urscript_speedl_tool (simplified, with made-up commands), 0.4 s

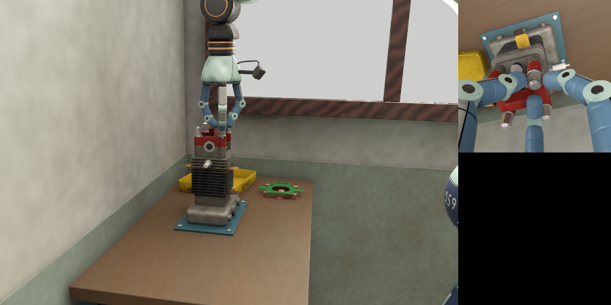R -14 167 931, 1 100 0, -84 1 -54, 20, tips 0 -18 146, 15 9 147, -16 9 147. Base. Camera 411, 0 25 97, 100 -1 0

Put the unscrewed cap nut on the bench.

speedl(in_tool([0.000, -0.001, 0.016, -0.01, 0.00, 2.16]), a=5)
rq_move(219)
set_thumb([0.000, 0.000, 0.000])
set_index([0.000, 0.000, 0.000])
set_middle([0.000, 0.000, 0.000])
set_base([0.000, 0.000, 0.000])
